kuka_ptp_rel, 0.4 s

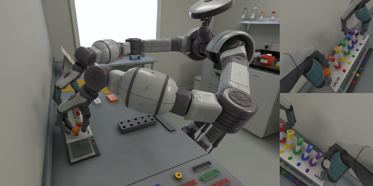R joints 117 3 -88 58 66 -60 37, 941 194 149, 1 -1 -100, 92 38 0, 44, tips 21 26 153, 33 91 155, 9 90 154. L joints 92 58 -53 86 66 -67 16, 863 434 148, 1 0 -100, -99 12 -1, 35, tips 21 -30 154, 34 -85 155, 9 -86 155. Torso joints 428. Base. Camera 704 1021 544, -15 -90 -40, -99 16 1

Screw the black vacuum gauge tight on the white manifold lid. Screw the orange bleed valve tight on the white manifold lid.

R: PTP_REL {A1 -2.00, A2 -1.09, A3 5.31, A4 -9.33, A5 21.27, A6 2.24, A7 -44.13}
L: PTP_REL {A1 0.72, A2 -2.78, A3 -1.55, A4 3.82, A5 -17.36, A6 -12.99, A7 32.43}
